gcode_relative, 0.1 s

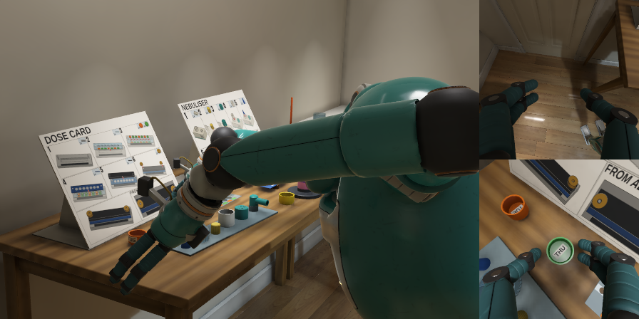R 514 -355 44, 54 15 -83, 29 -96 1, 56, tips 0 -36 145, 12 37 146, -12 37 146. L 451 342 203, 58 -21 -79, -34 -94 0, 65, tips 0 42 146, 12 -40 147, -12 -40 147. Base. Camera 257 1186 602, 5 -97 -25, -100 -6 3

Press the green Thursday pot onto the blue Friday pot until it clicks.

T1 G91 G1 X0.8 Y0.1 Z-7.2 A0.0 B0.0 C0.0 S52.2
T1 M100 (thumb) 0.0 -8.8 0.7
T1 M100 (index) 0.0 5.5 1.7
T1 M100 (middle) 0.0 5.5 1.7
T2 G91 G1 X0.0 Y0.0 Z0.0 A0.0 B0.0 C0.0 S65.4
